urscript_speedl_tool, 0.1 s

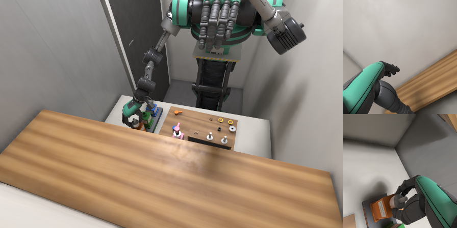R -234 687 496, 0 100 -1, -92 0 -40, 29, tips 15 25 124, 24 68 125, 7 69 125, -10 41 58, -22 40 52. L 71 230 395, -14 87 -48, 24 50 83, 96, tips 15 12 123, 21 -106 124, 4 -106 125, -13 -107 122, -28 -104 102. Base. Camera 855, -6 78 62, 100 8 0

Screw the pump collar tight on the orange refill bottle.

speedl(in_tool([0.003, -0.002, 0.001, -0.01, -0.01, 0.03]), a=5) # right
rq_move(218) # right
set_thumb([0.000, 0.021, -0.010]) # right
set_index([0.000, 0.000, 0.000]) # right
set_middle([0.000, -0.010, -0.010]) # right
set_ring([0.000, 0.000, 0.000]) # right
set_little([0.000, 0.000, 0.000]) # right
speedl(in_tool([0.000, 0.000, 0.000, 0.00, 0.00, 0.00]), a=5) # left
rq_move(0) # left
set_thumb([0.000, 0.000, 0.000]) # left
set_index([0.000, 0.000, 0.000]) # left
set_middle([0.000, 0.000, 0.000]) # left
set_ring([0.000, 0.000, 0.000]) # left
set_little([0.000, 0.000, 0.000]) # left
set_base([0.000, 0.000, 0.00])
